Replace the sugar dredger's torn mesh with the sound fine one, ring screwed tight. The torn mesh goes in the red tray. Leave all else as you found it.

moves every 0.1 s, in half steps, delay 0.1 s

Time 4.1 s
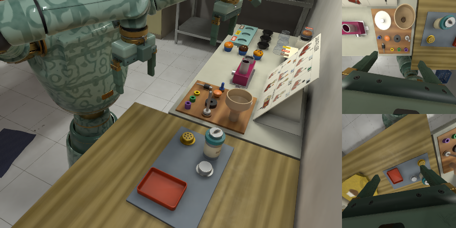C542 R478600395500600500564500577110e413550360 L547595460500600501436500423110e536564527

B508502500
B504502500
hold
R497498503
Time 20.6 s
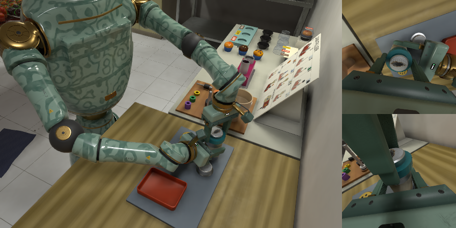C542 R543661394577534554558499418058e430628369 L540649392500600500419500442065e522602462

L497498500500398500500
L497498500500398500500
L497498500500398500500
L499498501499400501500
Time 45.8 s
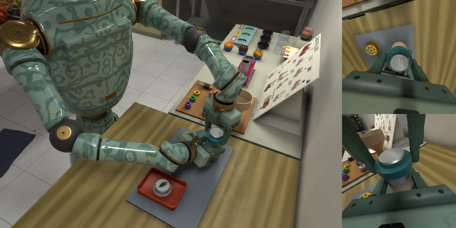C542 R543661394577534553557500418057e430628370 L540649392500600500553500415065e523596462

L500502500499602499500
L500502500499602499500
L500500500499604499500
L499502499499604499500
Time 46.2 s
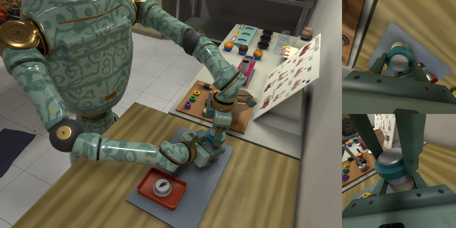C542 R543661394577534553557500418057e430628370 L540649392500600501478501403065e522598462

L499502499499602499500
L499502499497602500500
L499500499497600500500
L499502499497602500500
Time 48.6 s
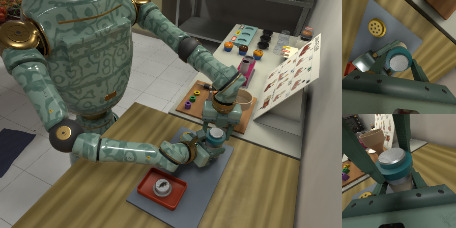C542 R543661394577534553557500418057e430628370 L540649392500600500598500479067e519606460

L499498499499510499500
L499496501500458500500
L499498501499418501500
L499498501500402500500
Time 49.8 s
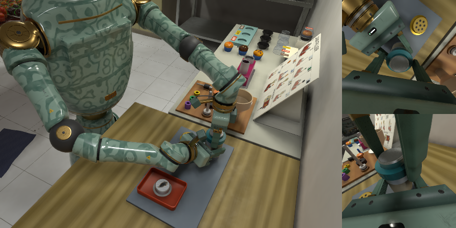C542 R543661394577534554557500418057e430628370 L540650392500600500515500599075e520604460

L500498500500398500500
L497498500501398501500
L499500501500400503500
L499500501500400500500
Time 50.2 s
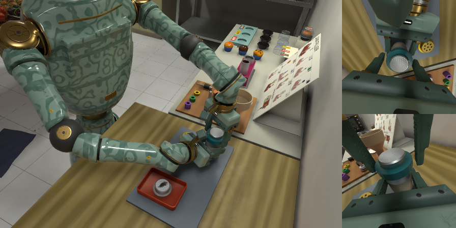C542 R543661394577534554557500418057e430628370 L540650392500600500441500581075e520603460

L499498501500398500500
L499498501500398500500
L499498501501398501500
L499498501500400503500
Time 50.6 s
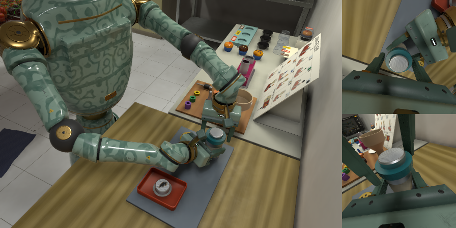C542 R543661394577534554557500418057e430628370 L540650392500600500401500516075e521603461

L499498501500400500500
L499498501500398500500
L500498500500400500500
L500498500500398500500
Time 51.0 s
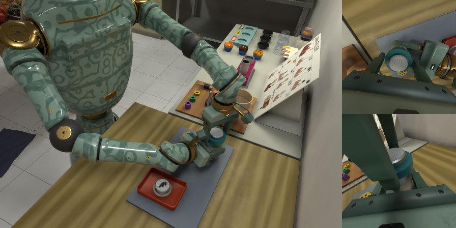C542 R543661394577534554557500418057e430628370 L540650392500600500419500442075e521601461

L499500501500400500500
L499500501499400501500e507488504
L499498501499398501500
L499496501501398501500
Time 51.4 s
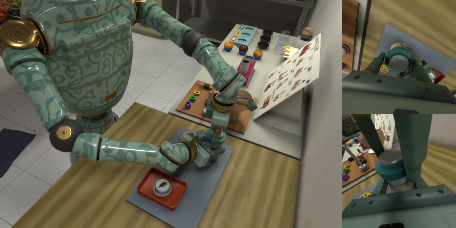C542 R543661394577534554557500418057e430628370 L540650392500600500483500402075e522600462

L499498501501398501500
L499498499500400500500
L499498501500406500482
L499498501499440501500
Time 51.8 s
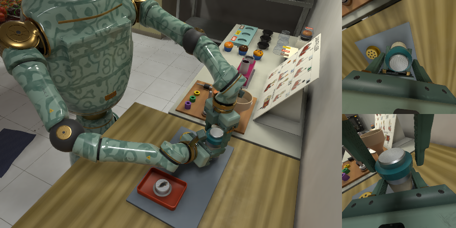C542 R543661394577534554557500418057e430628370 L540650392500600500557500418075e522597462

L499500501499476501500
hold
hold
L500500500500500500490
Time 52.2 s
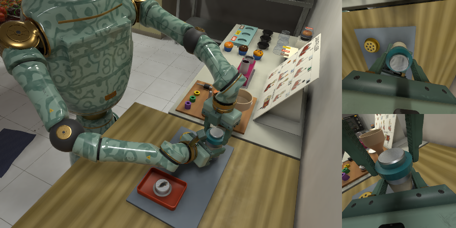C542 R543661394577535554557500418057e430628370 L540650392500600500571500430065e523597462

hold
hold
L500500500499546499500
L499500501499594499500
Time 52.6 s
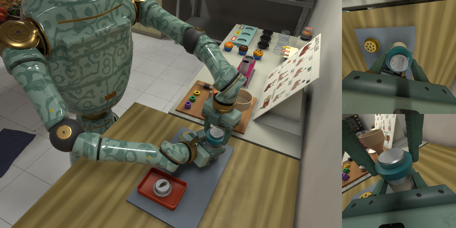C542 R543661394577534554557500418057e430628370 L540650392500600500568500426065e523597462

L499500501499608499500
L500500500499608499500
L500500500499608499500
L500500500499608499500
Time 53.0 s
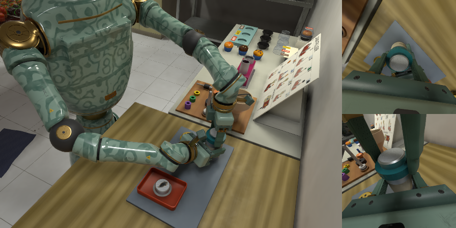C542 R543661393577534553557500418057e430628370 L540650392500600500493500400065e522599462

L500500500499610499500
L499500499499608499500
L499500499499608499500
L499500499499608499500
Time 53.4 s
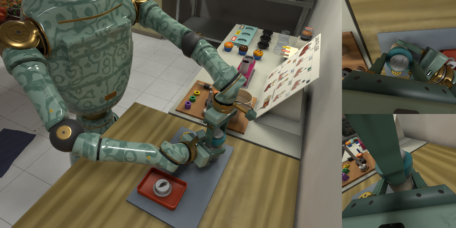C542 R543661393577534553557500418057e430628370 L540650392500600501422500438065e521601461

L499500499497610500500
L499500499497610500500
L499500499497608500500
L499500499497608500500
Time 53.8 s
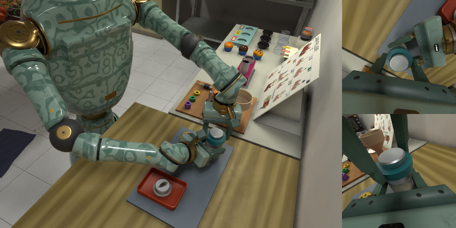C542 R543661393577534553557500418057e430628370 L540650392500600501401500516065e521602461

L499500499497610500500
L496500499499608499500
L496500499499608499500
L499500499497608500500
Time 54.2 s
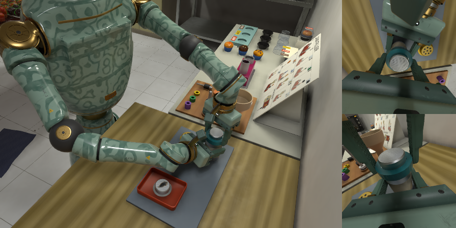C542 R543661393577534553557499418057e430628370 L540650392500600501445499584065e520604460

L499500499497608500500
L497500500497608500500e506502503
L497500500497610500500
L497500500497608500500
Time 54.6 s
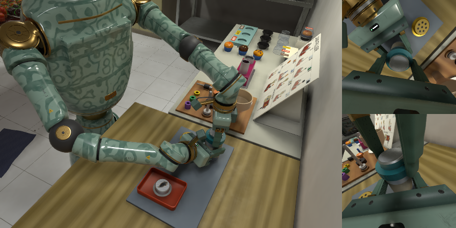C542 R543661394577534553557499418057e430628369 L540650392500600501525499597065e520604460

L497500500497608500500
L497500500500610500500
L497500500500608500500
L497500500499604501500
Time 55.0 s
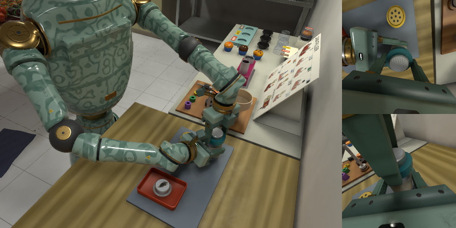C542 R543661394577534554557500418057e430628369 L540650392500600501589499546065e519605460

L499500501499590501500
L499500501499572501500
L500500500499564501500
L500500500500558500510
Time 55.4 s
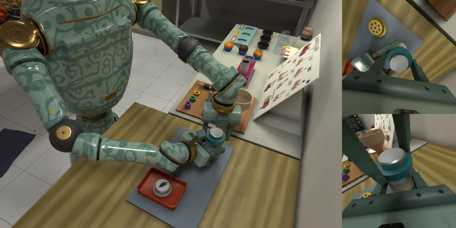C542 R543661394577535553557500418057e430628369 L540650392500600500599500484065e519606460

L500500500499534499500
L499500501497502500500
L499498501499456501500
L497498500501420501500
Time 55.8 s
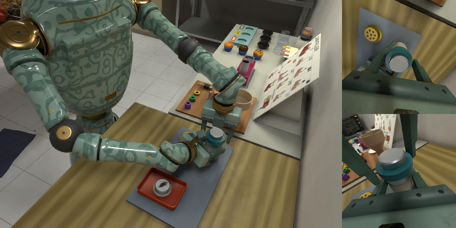C542 R543661394577534554557500418057e430628370 L540650392500600500595500470075e519607460

L497498500501404501500
L499498501500402500500
L501498501500402500500
L500498500500402500500
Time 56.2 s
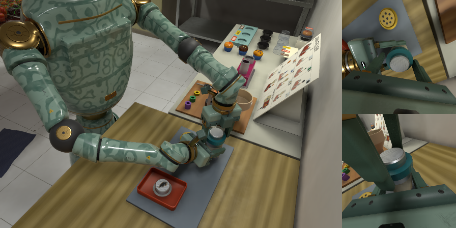C542 R543661394577534554557500418057e430628370 L540650392500600500591500541075e519606460

L499498501500400500500e507492501
L499498501500400500500
L500498503500400500500
L499500501501402501500
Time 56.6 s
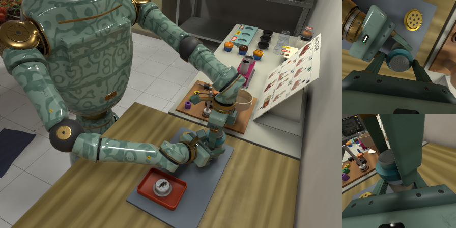C542 R543661394577534554557500418057e430628370 L540650392500600500537500593075e520605460

L499500501501402501500
L497498500500402500500
L500498500500400500500
L500498500499400501500
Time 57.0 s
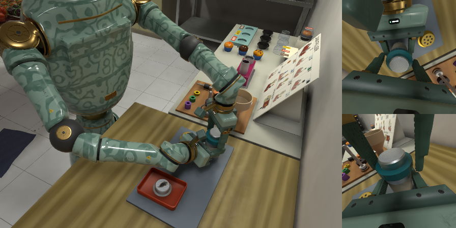C542 R543661394577534554557500418057e430628370 L540650392500600500463500593075e520604461

L499498501500400500500
L499498501501402501500
L499498501501402501500
L499500501500408500482
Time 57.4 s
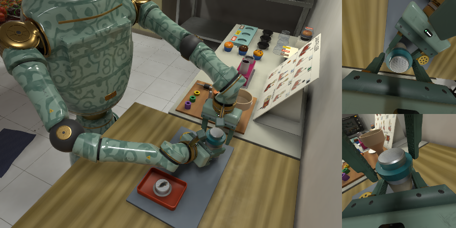C542 R543661394577534554557500418057e430628370 L540650392500600500409500542075e520603461

L499500501500440500500
L499498501500484500500
L499498501500530500500
L499498501500566500500
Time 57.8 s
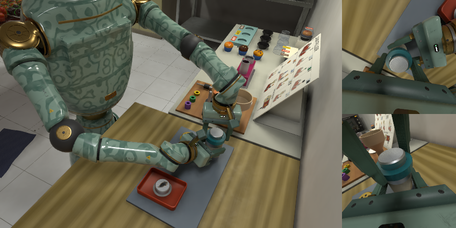C542 R543661394577534554557500418057e430628370 L540650392500600500401500512065e521603461

L499500501500580500500
L499500501500582500500
L499498501499582499500
L500498500499582499500
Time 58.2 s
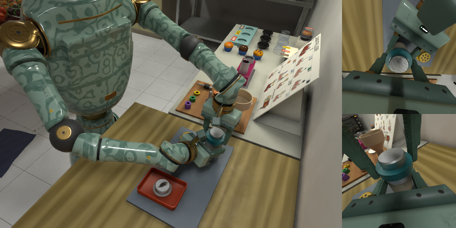C542 R543661394577534554557500418057e430628370 L540650392500600500425500566065e520604461

L500498500500580500500e500496500
L500498500499582499500
L500498500499584499500
L500498500499582499500
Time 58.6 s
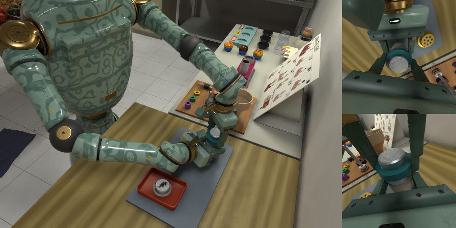C542 R544661393577534553557500418057e430628370 L540650392500600500478500598065e520604461

L500500500499582499500
R499498501500498500500 L499498501500484500500
hold
hold
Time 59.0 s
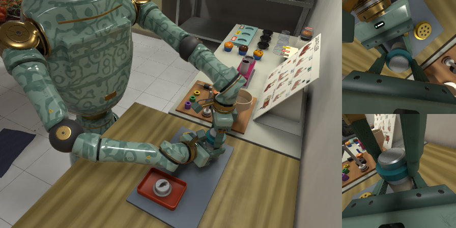C542 R543661393577534554557500418057e430628369 L540650392500600501496499600065e520604460

hold
hold
L499498499500502500500
L499500499500506500500
L497500500500510500500
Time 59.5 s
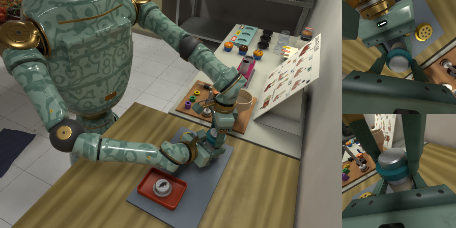C542 R544661393577534553557500418057e430628370 L541650392500600501496499600065e520604460

L497498500499512501500
L496498501499510501500
R497498503 L496498501
hold
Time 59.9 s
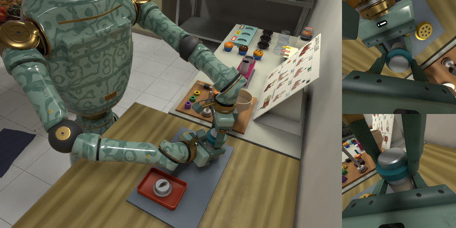C542 R544661393579534551554499416057e429628369 L541650392500600500499500600065e520604460

hold
R497498503500494500540 L496498501500508500530
R497498503500494500540
R499498501501496501528
hold
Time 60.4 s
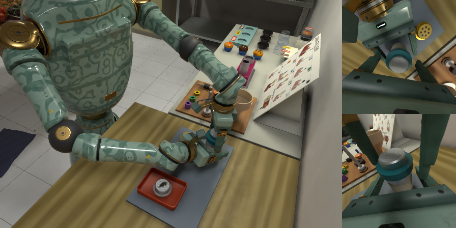C542 R544661393578534552556499417097e430628369 L540650392500600500502500600095e520604460

R493496499 L501490501500498500500
R484490493 L500474503500490500500
R470480482 L500452506500480500500
R455470472 L501432513500470500500
